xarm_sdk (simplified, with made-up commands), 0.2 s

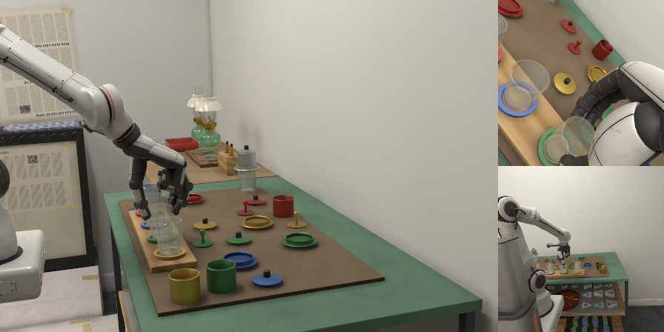R 474 -56 882, 1 0 -100, 93 38 1, 51, tips 22 29 177, 34 101 178, 9 101 178, -14 60 80, -31 59 73. Base. Camera 307 -1441 1270, 26 94 -21, 96 -28 -3
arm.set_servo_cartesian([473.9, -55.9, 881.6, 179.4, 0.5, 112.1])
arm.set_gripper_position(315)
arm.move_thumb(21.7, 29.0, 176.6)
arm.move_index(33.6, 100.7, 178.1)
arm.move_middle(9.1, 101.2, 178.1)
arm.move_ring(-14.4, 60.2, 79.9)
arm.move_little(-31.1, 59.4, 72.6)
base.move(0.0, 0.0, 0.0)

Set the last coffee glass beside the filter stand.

arm.set_servo_cartesian([473.9, -56.1, 881.6, 179.5, 0.5, 113.1])
arm.set_gripper_position(229)
arm.move_thumb(22.7, 29.0, 176.6)
arm.move_index(33.6, 99.7, 178.1)
arm.move_middle(9.1, 100.2, 178.0)
arm.move_ring(-14.7, 60.6, 79.4)
arm.move_little(-30.2, 58.9, 72.9)
base.move(0.0, -0.1, 0.0)
